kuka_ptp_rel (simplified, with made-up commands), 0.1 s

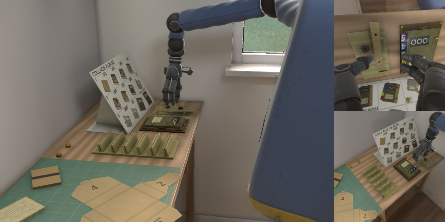R joints 101 58 -114 77 -74 17 7, 809 -585 71, -1 16 -99, -22 96 16, 72, tips 0 -55 177, 15 39 169, -15 40 170. Torso joints 671. Base. Camera -86 861 654, 51 -79 -35, -85 -53 -2

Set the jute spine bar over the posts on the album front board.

PTP_REL {A1 0.32, A2 -0.88, A3 -1.19, A4 -0.76, A5 -0.30, A6 -0.20, A7 -0.96}
GRIP(55.8)
SET_thumb({thumb_x 0.0, thumb_y 3.7, thumb_z -4.1})
